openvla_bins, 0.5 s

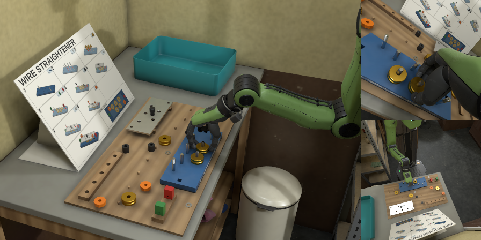R 64 72 1272, -2 83 55, -94 -21 28, 33, tips 15 22 124, 24 70 125, 7 69 125, -10 43 56. Base. Camera 808, 2 -83 -55

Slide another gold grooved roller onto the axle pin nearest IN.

128 96 120 128 142 138 120 128 124 128 128 132 128 128 134 128 128 126 133 128 128 128
